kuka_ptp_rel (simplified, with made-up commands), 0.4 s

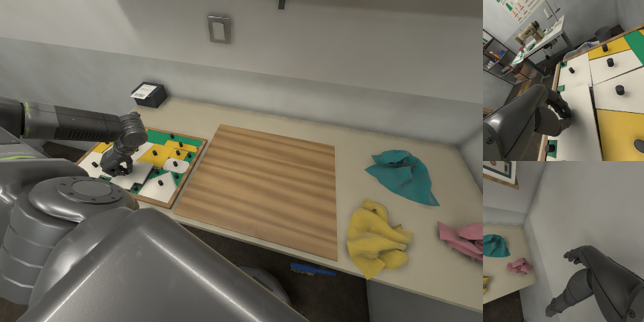R joints 159 58 -103 75 -95 115 -145, 347 -463 623, 0 0 -100, 87 -50 0, 96, tips 15 -12 123, 21 106 124, 4 106 125, -13 107 122, -28 104 102. L joints 40 101 -80 111 62 -84 156, 151 606 44, -1 3 -100, 68 -73 -2, 5, tips 15 -36 124, 23 -56 125, 6 -56 126, -10 -43 56, -22 -42 51. Torso joints 366. Base. Head 33 52. Camera 54 42 601, 51 34 -79, 55 -84 0

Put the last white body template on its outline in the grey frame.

L: PTP_REL {A1 -0.17, A2 0.09, A3 0.15, A4 0.09, A5 -0.26, A6 0.06, A7 -1.87}
L: GRIP(0.0)
L: SET_thumb({thumb_x -1.4, thumb_y 0.0, thumb_z 0.0})
